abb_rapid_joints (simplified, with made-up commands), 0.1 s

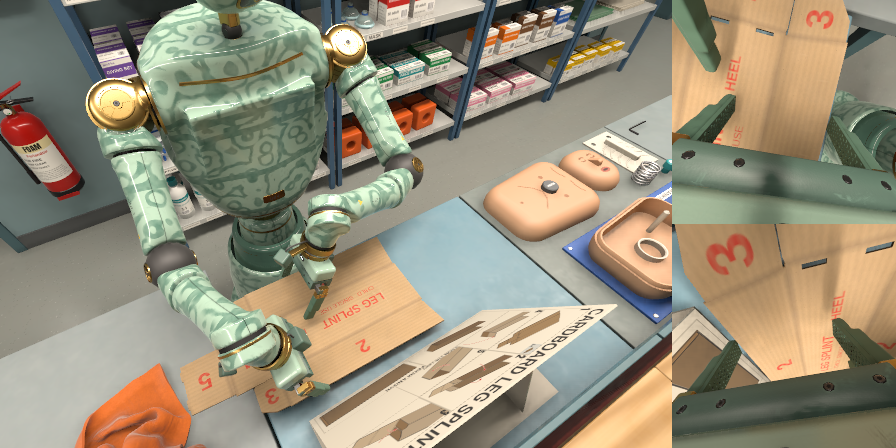R joints 54 7 -19 75 94 -134 -13, 577 -109 43, -1 41 -91, -100 0 1, 110. L joints 58 11 -63 101 90 -105 16, 433 -64 38, 2 -41 -91, -100 -1 -2, 110. Torso joints 281. Base. Camera 835 -177 722, -58 31 -75, 48 88 -2
T_ROB_R: MoveAbsJ [53.9,7.2,-19.4,75.0,94.3,-134.1,-13.5], v10, fine, tool0;
T_ROB_R: g_MoveTo 110.0;
T_ROB_L: MoveAbsJ [58.2,11.4,-62.5,101.2,90.0,-105.0,16.5], v10, fine, tool0;
T_ROB_L: g_MoveTo 110.0;
Set_torso [281.1];
Set_base [0.0,0.0,0.0];

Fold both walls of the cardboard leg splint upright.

T_ROB_R: MoveAbsJ [55.7,5.9,-19.7,68.9,94.7,-134.0,-15.4], v300, fine, tool0;
T_ROB_L: MoveAbsJ [56.7,11.7,-63.1,103.0,85.0,-103.8,16.8], v80, fine, tool0;
Set_base [0.1,0.0,0.0];
